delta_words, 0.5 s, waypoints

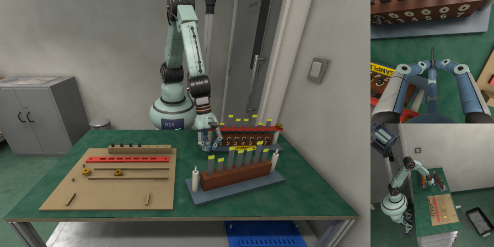R 104 416 572, 20 95 -25, -94 26 24, 9, tips 0 -13 146, 12 8 146, -8 5 144. Base. Camera 493, 0 47 88, 100 0 0

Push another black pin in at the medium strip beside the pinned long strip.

R right 62 down 5 near 13 tipnear 14 ccw 1 tipright 1 close 9t500505498i495493497m501500500
